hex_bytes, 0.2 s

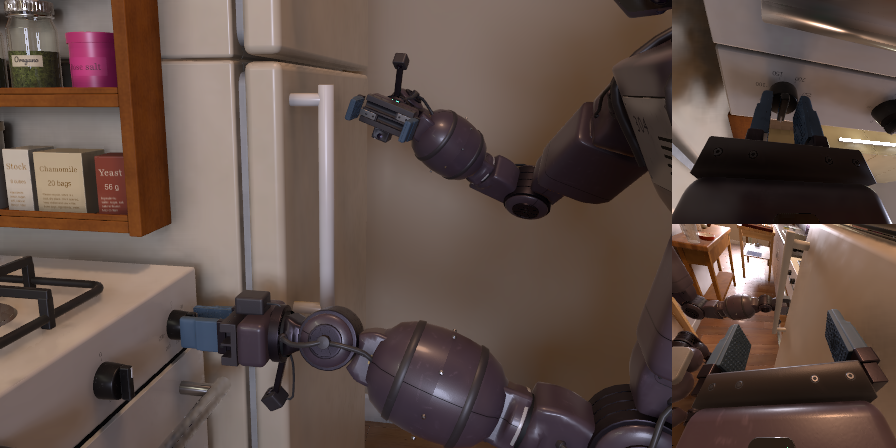R 76 52 1078, -33 7 -94, -89 -36 29, 94. L -175 290 711, -98 0 21, -21 -1 -98, 29. Camera 1129, 0 22 98, 100 0 0

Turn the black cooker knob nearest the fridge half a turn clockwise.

800800800800800800000800800800800800800FFF
